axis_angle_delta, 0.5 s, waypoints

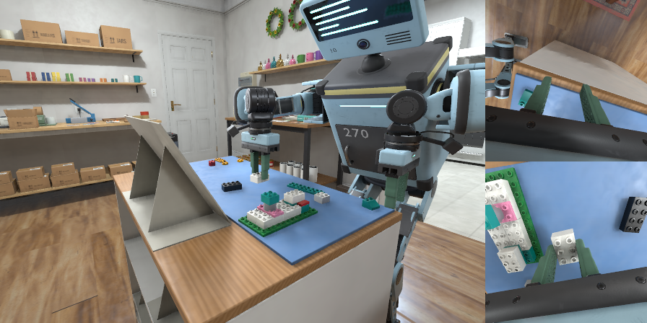R 556 -101 93, 1 0 -100, 2 -100 0, 30. L 419 212 74, -1 1 -100, 100 5 -1, 46. Base. Camera 1013 414 304, -59 -77 -24, -79 61 -2

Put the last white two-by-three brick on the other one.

right position: -2.2 10.3 0.9; rotation: -0.08 0.09 -0.99 2.1; gripper: 0.1
left position: 0.0 0.0 0.0; rotation: -0.83 -0.54 -0.12 0.1
base: 0.0 0.0 0.0
